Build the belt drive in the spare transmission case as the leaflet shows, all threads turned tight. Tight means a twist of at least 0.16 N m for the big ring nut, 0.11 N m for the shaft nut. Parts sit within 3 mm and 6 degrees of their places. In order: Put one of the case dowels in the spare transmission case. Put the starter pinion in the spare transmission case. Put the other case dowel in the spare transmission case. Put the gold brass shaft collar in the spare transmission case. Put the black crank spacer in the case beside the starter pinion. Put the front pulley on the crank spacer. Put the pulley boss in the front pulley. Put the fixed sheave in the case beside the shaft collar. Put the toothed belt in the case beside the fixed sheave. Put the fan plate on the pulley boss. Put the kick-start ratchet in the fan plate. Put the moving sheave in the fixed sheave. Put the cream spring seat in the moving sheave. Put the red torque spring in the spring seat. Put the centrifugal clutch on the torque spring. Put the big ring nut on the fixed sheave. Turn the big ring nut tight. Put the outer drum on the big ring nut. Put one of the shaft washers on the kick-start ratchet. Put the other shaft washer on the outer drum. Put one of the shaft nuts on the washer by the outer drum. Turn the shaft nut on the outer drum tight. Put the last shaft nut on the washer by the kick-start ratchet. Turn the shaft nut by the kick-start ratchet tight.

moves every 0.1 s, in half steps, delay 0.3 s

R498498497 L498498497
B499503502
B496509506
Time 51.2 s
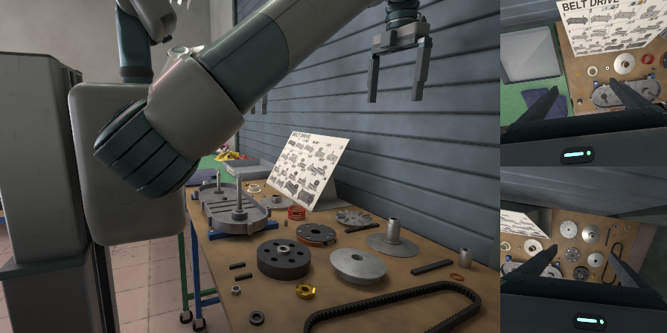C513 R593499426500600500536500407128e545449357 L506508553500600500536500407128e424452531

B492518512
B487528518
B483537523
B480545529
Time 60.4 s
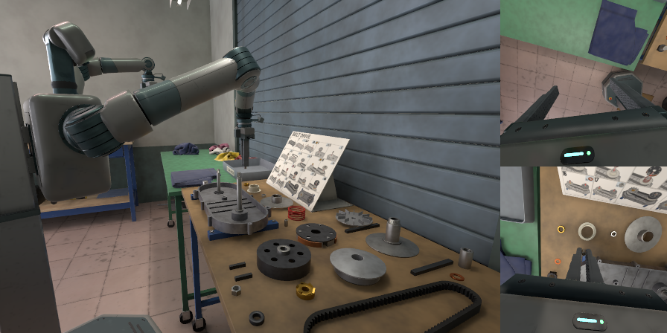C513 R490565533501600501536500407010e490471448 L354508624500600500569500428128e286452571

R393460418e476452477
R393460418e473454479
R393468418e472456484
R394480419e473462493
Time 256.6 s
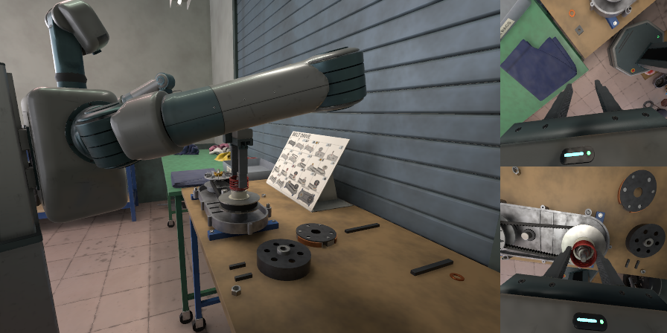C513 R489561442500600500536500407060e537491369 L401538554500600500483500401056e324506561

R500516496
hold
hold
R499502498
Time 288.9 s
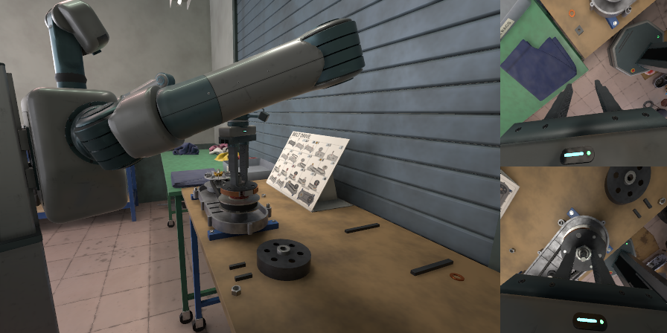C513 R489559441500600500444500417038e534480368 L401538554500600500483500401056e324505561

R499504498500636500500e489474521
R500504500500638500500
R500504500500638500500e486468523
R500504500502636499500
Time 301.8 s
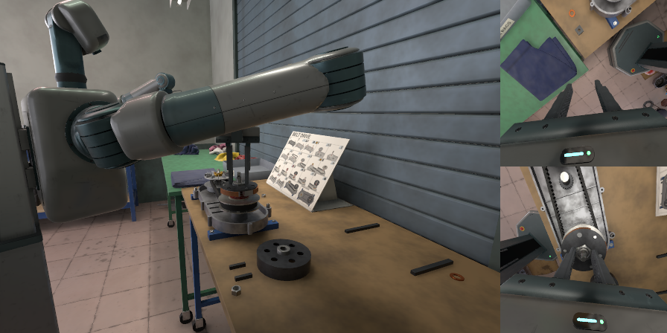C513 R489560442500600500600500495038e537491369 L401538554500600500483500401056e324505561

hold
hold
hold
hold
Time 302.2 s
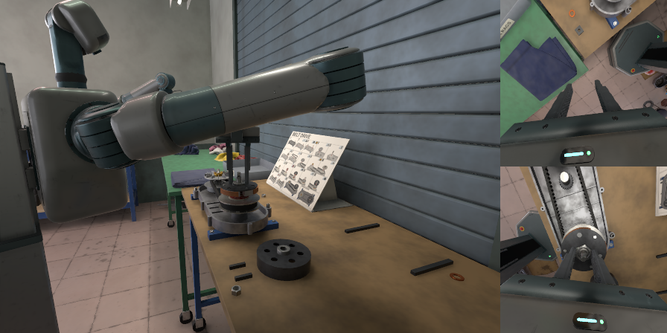C513 R489560442500600500600500495038e537490370 L401538554500600500483500401056e324505561

R501502497502544499500
R501502497502590499500
R499502498500622500500e497482514
R499502498500632500500
R499502498500634500500
R499502498502636499500e496478512
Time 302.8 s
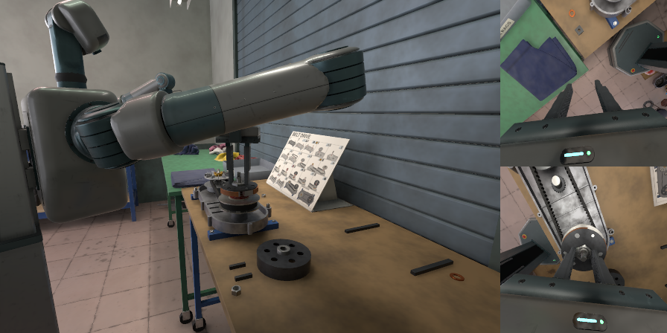C513 R489560442500600500596500473038e537490369 L401538554500600500483500401056e324505561

R499502498502636499500
R499502498500636500500e494474513
R499502498500636500500
R499502498500634500500
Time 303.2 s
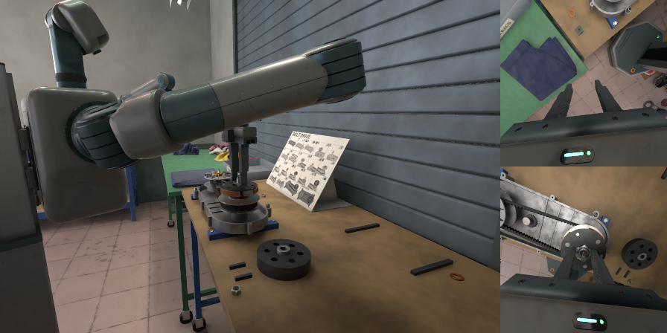C513 R489560442500600500558500418038e536487369 L401538554500600500483500401056e324505561

R499502498502634499500e494476513
R499502498502636499500
R499502498500636500500e491470515
R499502498500636500500
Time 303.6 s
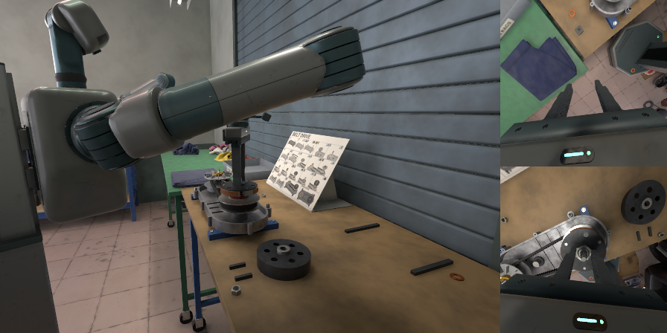C513 R489560442500600500471500404038e535483369 L401538554500600500483500401056e324505561

R499502498500636500500
R499502498502636499500e490472518
R499502498502636499500
R499502498500634500500e488468519
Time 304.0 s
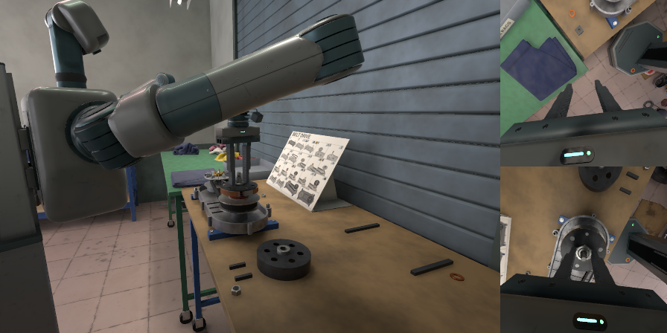C513 R489560442500600500416500446038e533478368 L401538554500600500483500401056e324505561

R499502498500634500500
R499502498500636500500
R499502498500636500500e485468518
R499502498500636500500
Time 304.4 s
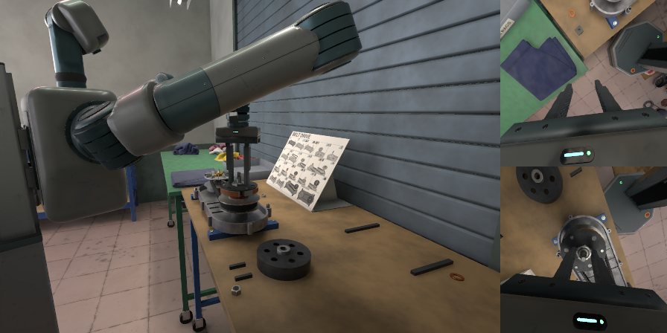C513 R489560442500600500406500533038e531474368 L401538554500600500483500401056e324505561

R501502497500636500500
R501502497500636500500e483466522
R501502497500636500500
R501502497500628500500
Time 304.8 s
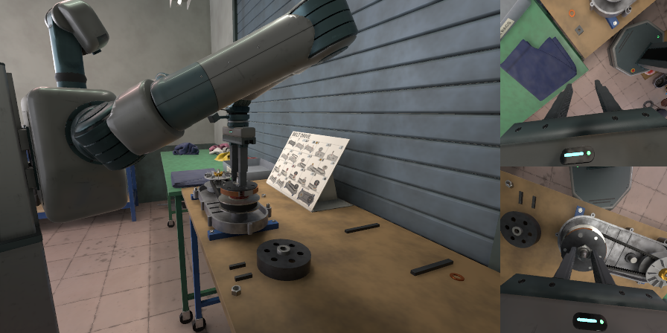C513 R489560442500600500449500586038e529468368 L401538554500600500483500401056e324505561

R501502497500590500500
R501502497500548500514
hold
hold
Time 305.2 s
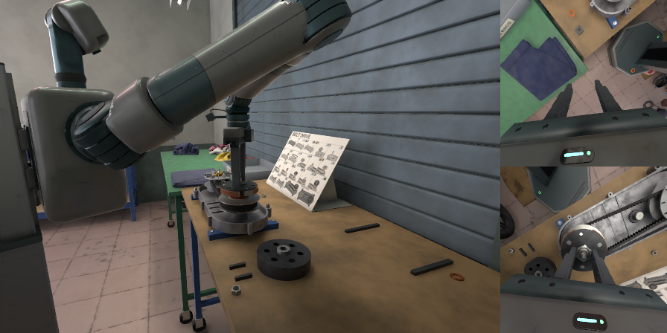C513 R489560442500600500536500593038e526463369 L401538554500600500483500401056e324505561

hold
hold
hold
hold
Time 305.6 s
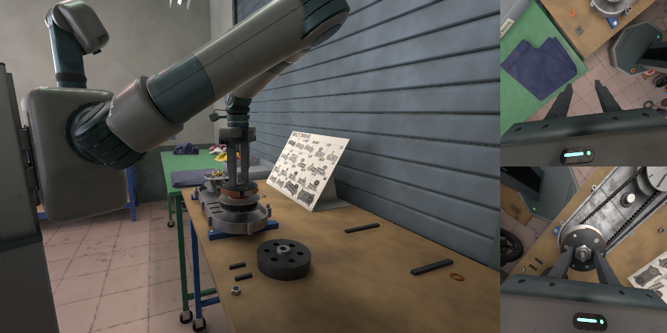C513 R489560442500600500554500584052e525462369 L401538554500600500483500401056e324505561

hold
R500500496
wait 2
R500502496500458500500e504508518
R500502496500416500500
R501502497500384500500e517528516
R501502497501374502500
R501502497500372500500e518530517
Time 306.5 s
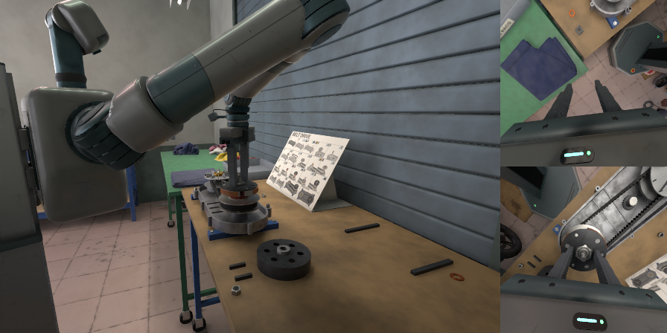C513 R489560442500600500550500587052e525462369 L401538554500600500483500401056e324505561

R500502496500372500500
R500500496502372499500e513526518
R501502497500372500500
R501502497501372502500
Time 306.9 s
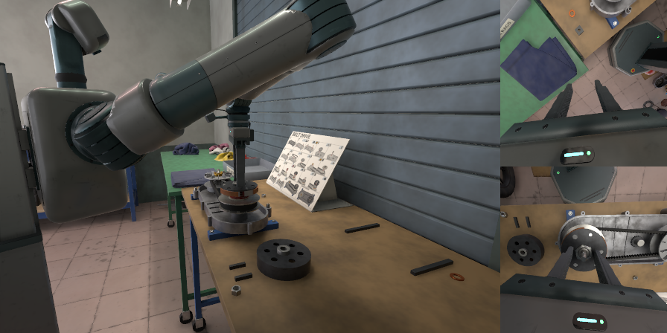C513 R489560442500600500472500596052e528467368 L401538554500600500483500401056e324505561

R501502497501372502500e511530519
R501500497501374502500
R500500496502372499500
R498502497500372500500e510522520
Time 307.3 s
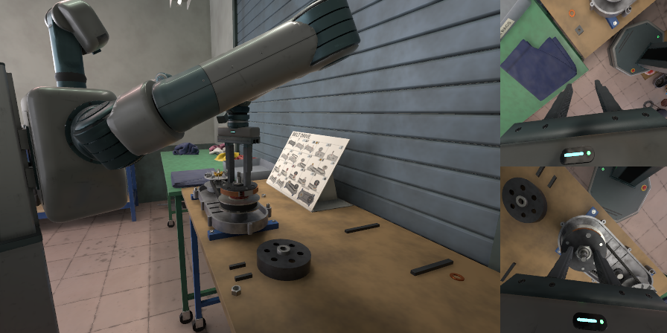C513 R489560441500600500418500558052e531472368 L401538554500600500483500401056e324505561

R498502497500372500500
R501502497500372500500
R501502497500372500500e510524520
R501502497500372500500
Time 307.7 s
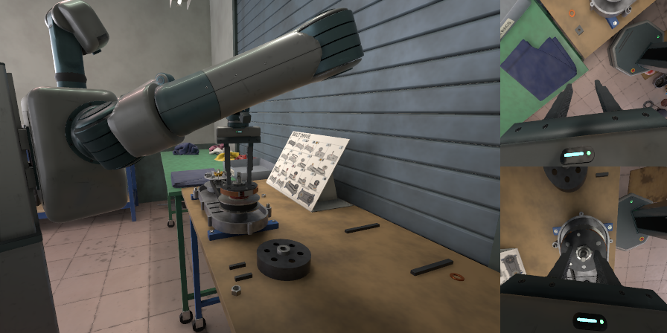C513 R489560441500600500403500476052e533477368 L401538554500600500483500401056e324505561

R501500497500372500500
R499500498500372500500e508522521
R500502496500372500500
R500502496500372500500e505518520
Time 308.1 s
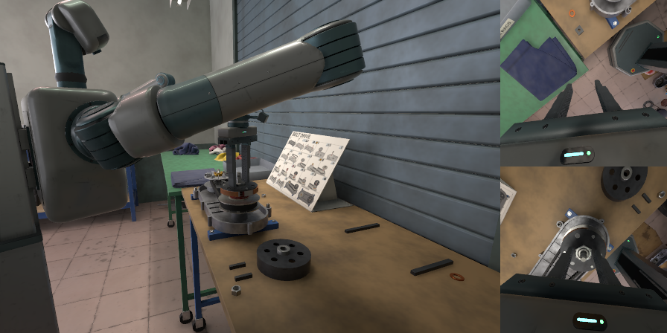C513 R489560442500600500446500416052e534481368 L401538554500600500483500401056e324505561

R500502496500380500500
R501500497500416500500
R499502498500456500500
hold
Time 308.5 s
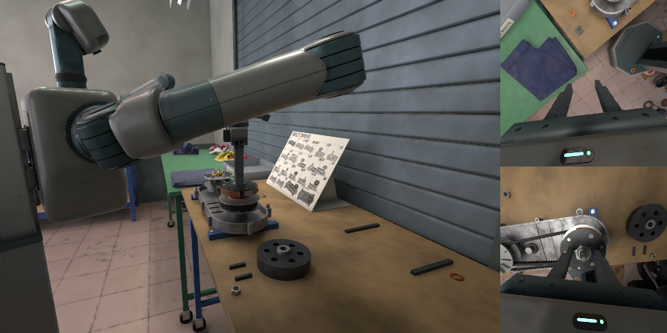C513 R489560441500600500519500402052e535485368 L401538554500600500483500401056e324505561

R500502496500496500500
R500500496
R500500496500500500460
R501500497500500500460
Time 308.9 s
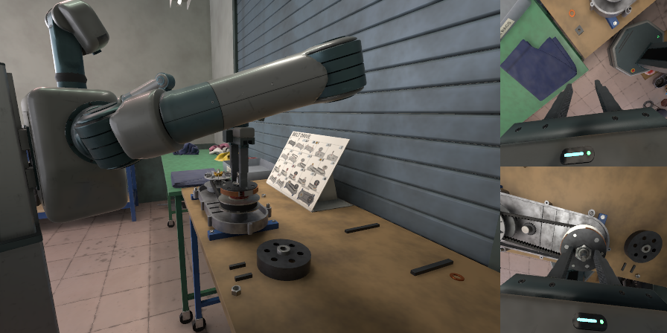C513 R489560442500600500546500411052e536487369 L401538554500600500483500401056e324505561

R501502497500500500460
R501502497500500500490
R501502497500500500490
R501502497500500500490
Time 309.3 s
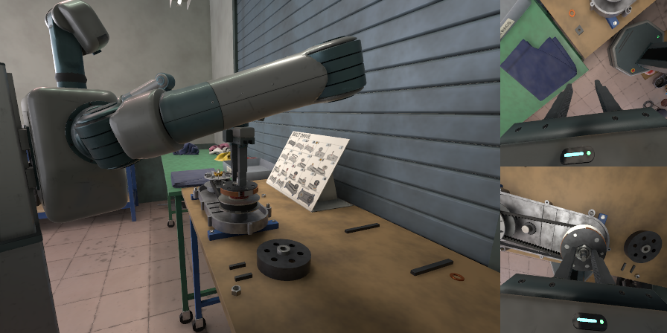C513 R489560442500600500546500411038e536487369 L401538554500600500483500401056e324505561

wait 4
R500502496502544499500e498490513
R500502496502590499500
R500502496500622500500e496478512
R501502497500630500500
R501502497500632500500e493474516
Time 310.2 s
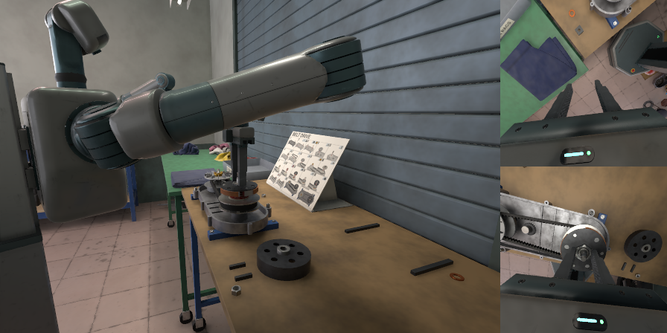C513 R489560442500600500541500409038e536486369 L401538554500600500483500401056e324505561

R501502497502634499500
R501502497502634499500
R500502496500634500500e491474515
R500502496500634500500
